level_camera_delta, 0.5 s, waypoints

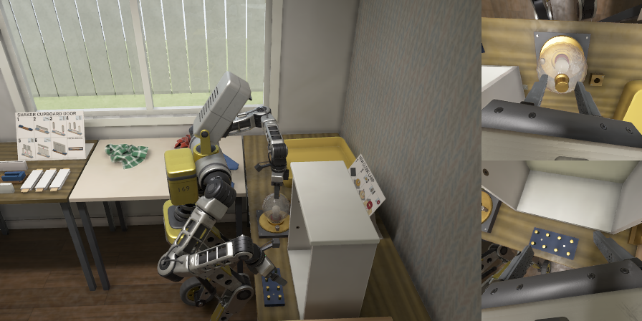R 101 1069 926, 50 82 28, 48 0 -87, 110. L 145 1042 1334, 0 100 0, 16 0 99, 50. Base. Camera 1231, -1 55 84, 100 1 0

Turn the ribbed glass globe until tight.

R500500500 L499474513499501497500 B500500500
